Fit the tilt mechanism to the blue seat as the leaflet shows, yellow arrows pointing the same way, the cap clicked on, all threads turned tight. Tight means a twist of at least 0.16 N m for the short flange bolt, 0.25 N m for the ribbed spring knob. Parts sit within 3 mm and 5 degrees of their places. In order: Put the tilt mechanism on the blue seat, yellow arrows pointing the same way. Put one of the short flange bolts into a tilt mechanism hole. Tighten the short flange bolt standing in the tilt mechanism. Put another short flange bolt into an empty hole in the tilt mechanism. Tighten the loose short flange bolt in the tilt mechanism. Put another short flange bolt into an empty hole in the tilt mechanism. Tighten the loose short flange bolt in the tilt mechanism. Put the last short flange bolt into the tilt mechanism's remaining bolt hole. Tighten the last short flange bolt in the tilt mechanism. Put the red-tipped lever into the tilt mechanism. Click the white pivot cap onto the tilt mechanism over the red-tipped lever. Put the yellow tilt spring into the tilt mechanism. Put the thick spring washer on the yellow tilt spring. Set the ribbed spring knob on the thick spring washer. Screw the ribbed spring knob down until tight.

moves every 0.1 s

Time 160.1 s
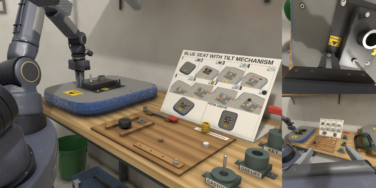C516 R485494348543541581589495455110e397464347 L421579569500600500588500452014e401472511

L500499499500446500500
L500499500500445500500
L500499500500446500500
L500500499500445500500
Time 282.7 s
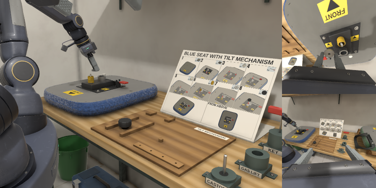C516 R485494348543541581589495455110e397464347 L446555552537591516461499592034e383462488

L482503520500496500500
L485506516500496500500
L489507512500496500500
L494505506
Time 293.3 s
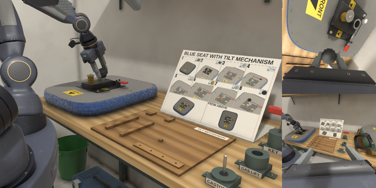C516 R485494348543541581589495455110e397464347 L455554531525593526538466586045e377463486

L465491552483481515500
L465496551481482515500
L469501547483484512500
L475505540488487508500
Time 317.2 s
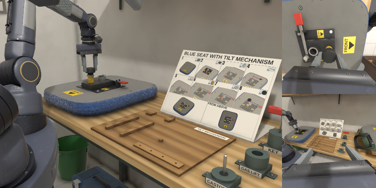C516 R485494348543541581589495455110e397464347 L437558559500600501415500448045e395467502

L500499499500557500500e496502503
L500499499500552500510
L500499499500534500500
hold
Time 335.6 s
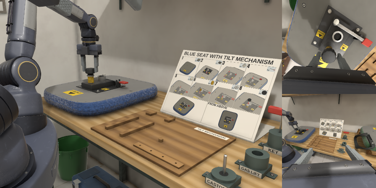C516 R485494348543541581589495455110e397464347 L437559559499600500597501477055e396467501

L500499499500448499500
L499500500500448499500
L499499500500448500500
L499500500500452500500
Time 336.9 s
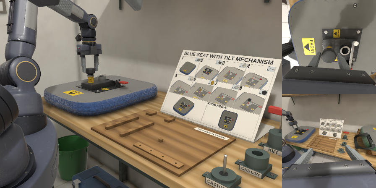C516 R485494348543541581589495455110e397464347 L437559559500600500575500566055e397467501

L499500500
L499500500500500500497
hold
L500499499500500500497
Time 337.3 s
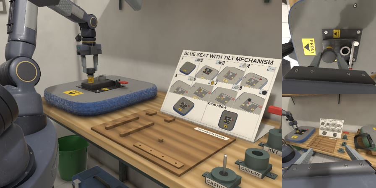C516 R485494348543541581589495455110e397464347 L437559559500600500575500566049e397467501

hold
L500499499500500500497
hold
L500499499500500500497
L500499499500503500500
L500499499500521500497
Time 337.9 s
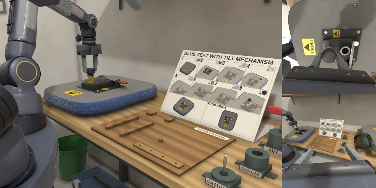C516 R485494348543541581589495455110e397464347 L437559559499600500576500565046e397467501

L500499499500541500500
L500499499500550500500
L500499499500552500500
L500499499500552500500
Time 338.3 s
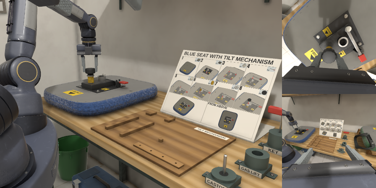C516 R485494348543541581589495455110e397464347 L437559559499600501599500512046e396467501

L500499499499553500500
L500499499499552500500
L500499499500554500500
L500499499500553500500
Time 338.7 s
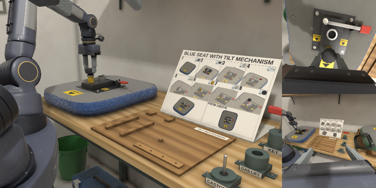C516 R485494348543541581589495455110e397464347 L437559559500600500571500430046e396467501

L500499499500551500500
L500499499500552500500
L500499499500552500500
L500499499500553500500
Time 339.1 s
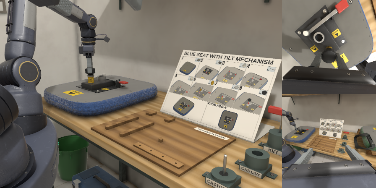C516 R485494348543541581589495455110e397464347 L437559559500600501502501400046e395467502

L500499499500553500500
L500499499500552500500
L500499499500553501500
L499500500500553501500
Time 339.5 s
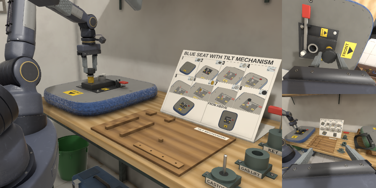C516 R485494348543541581589495455110e397464347 L437559559500600501432500427047e395467502

L499500500499551500500
L499500500499533500500e496501503
L500500499500513500500
hold
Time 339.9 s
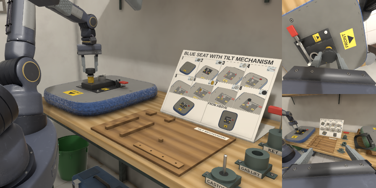C516 R485494348543541581589495455110e397464347 L437559559500600500406500466046e394467503

L500500500500501500497
L500500500500501500497
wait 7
L500500500500522500500
L500500500500541500500
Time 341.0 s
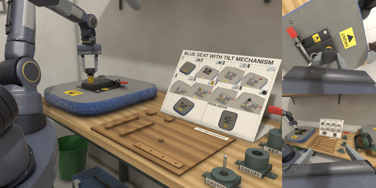C516 R485494348543541581589495455110e397464347 L437559559500600500405500470046e394467503

L500501500500532500500
hold
hold
hold
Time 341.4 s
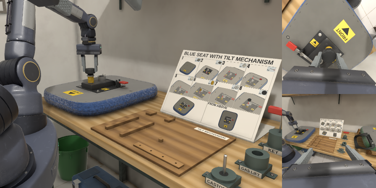C516 R485494348543541581589495455110e397464347 L437558559500600500400500505046e394467503

hold
hold
hold
L500501500500501500518
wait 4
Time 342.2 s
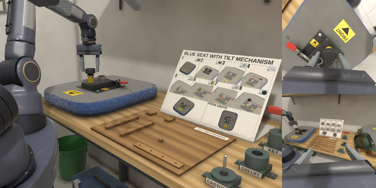C516 R485494348543541581589495455110e397464347 L437559559500600500400500506064e394467503

hold
L499499499
hold
hold
hold
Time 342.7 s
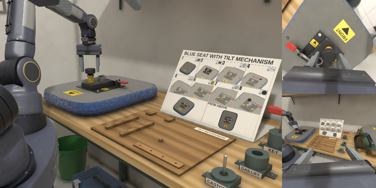C516 R485494348543541581589495455110e397464347 L437559559500600500400500506064e394467503

L500493500
L500484500500500499540
L500473500503500498540
L499466499506500498540
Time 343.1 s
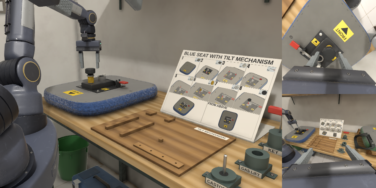C516 R485494348543541581589495455110e397464347 L437552559501600502400501506064e392466500

L497464493510500496540
L494468486512500495540
L492477480513500494528
L491486479513500494500
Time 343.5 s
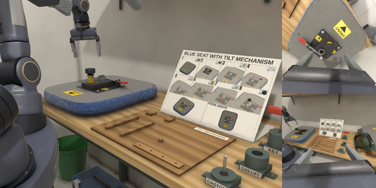C516 R485494348543541581589495455110e397464347 L435539554508598519400507507110e384461483

L492493483509500496500
L494496488506500498500
L497499494
hold
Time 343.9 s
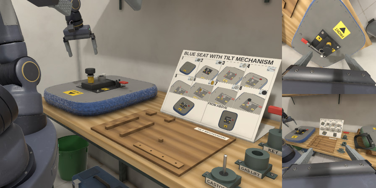C516 R485494348543541581589495455110e397464347 L433537548512595529401510508110e379460472

hold
hold
hold
hold
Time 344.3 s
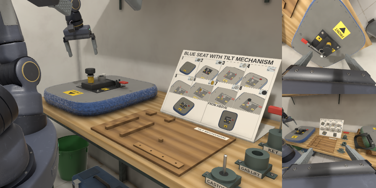C516 R485494348543541581589495455110e397464347 L433537548512595529401510508110e379460472

hold
hold
hold
hold
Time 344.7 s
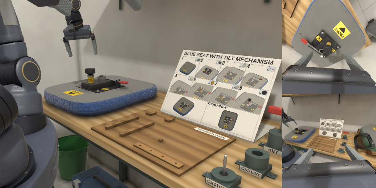C516 R485494348543541581589495455110e397464347 L433537548512595529401510508110e379460473

hold
hold
hold
hold
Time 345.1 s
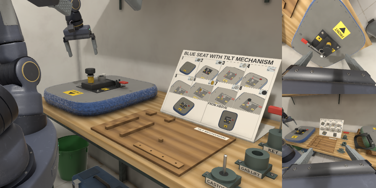C516 R485494348543541581589495455110e397464347 L433537548512595529401510508110e379460473

done
